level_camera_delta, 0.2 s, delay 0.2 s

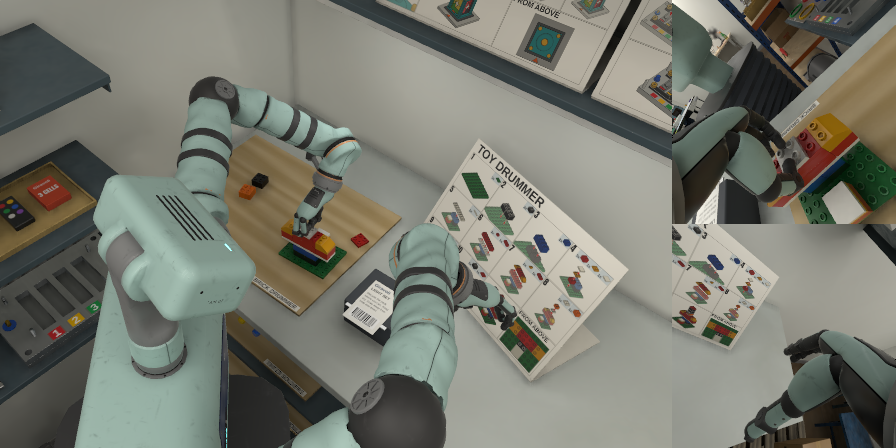R 216 815 565, 0 100 0, 100 0 10, 81, tips 13 -10 103, 18 89 104, 3 90 105. L -51 1039 958, 0 100 0, 59 0 81, 7, tips 14 -25 90, 15 -53 90, 5 -36 59. Base. Camera 1140, 1 73 69, 100 -1 0

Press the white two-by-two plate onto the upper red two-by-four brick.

R500499500 L500473500500500500512t499509501i499491501m500500501 B500500500
